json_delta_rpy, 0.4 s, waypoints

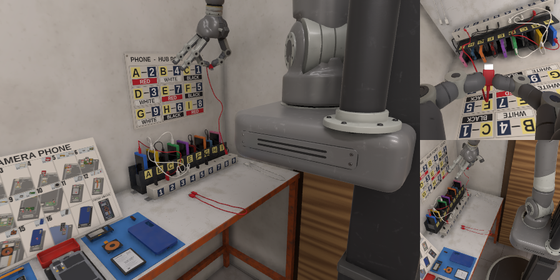R 558 -199 1272, 27 -11 -96, 37 93 0, 8, tips 0 -18 159, 30 120 161, 0 13 161, -30 126 155. Base. Camera -153 535 1267, 68 -68 -27, -72 -70 -4

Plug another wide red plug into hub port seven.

{"arm": {"position": {"x": 0.7, "y": -1.5, "z": -0.5}, "rotation": {"roll": 0.0, "pitch": -0.5, "yaw": -0.2}, "grip": 0.00, "thumb": {"thumb_x": 0.0, "thumb_y": 14.6, "thumb_z": -8.6}, "index": {"index_x": 0.0, "index_y": 5.1, "index_z": -5.4}, "middle": {"middle_x": 0.0, "middle_y": -22.4, "middle_z": -14.7}}}
